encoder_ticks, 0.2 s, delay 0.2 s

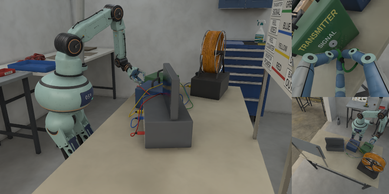R joints -66 55 114 96 -71 151, 339 293 49, 80 -41 -44, -52 -12 -85, 10, tips 0 -14 145, 11 5 145, -11 6 145. Torso joints 297. Base. Camera 767 -1170 493, -26 90 -34, 96 27 0
1294,2672,3347,3141,1244,3771,10,0,-14,145,11,5,145,-11,6,145,297,0,0,2048

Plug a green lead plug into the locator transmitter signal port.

1294,2690,3339,3131,1221,3787,0,0,-5,141,-2,-1,138,2,0,138,297,0,0,2048
